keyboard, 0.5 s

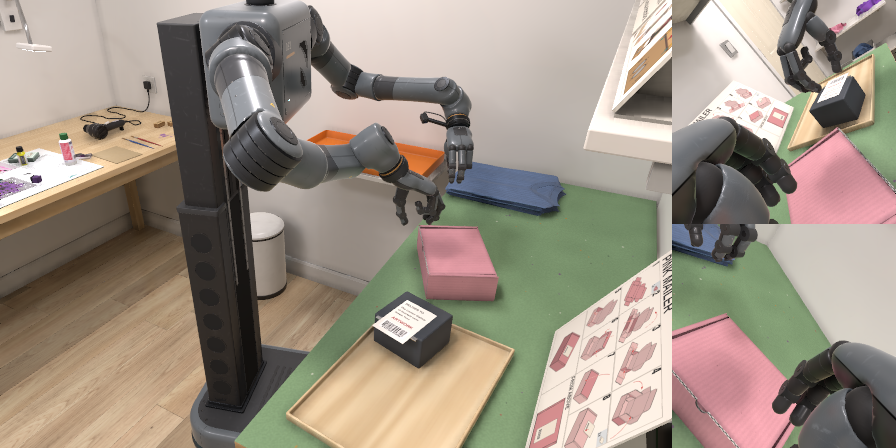R 185 543 1010, 4 100 1, 98 -4 20, 38, tips 17 21 123, 26 75 124, 6 76 124, -13 41 66. L 316 538 1235, 0 95 -30, 3 30 95, 32, tips 17 -23 123, 26 -71 124, 6 -71 124, -13 -40 66. Base. Camera 741, 0 49 87, 100 -1 0

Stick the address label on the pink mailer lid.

R> a33 f15 s92 i4 q11 l7 z6 thumb 0 -4 0 index 0 2 0 middle 0 1 1 ring 0 0 1 L> d25 f28 s17 i12 x13 thumb 1 -9 -1 index -1 4 -1 middle 0 5 -2 ring 0 -1 -1
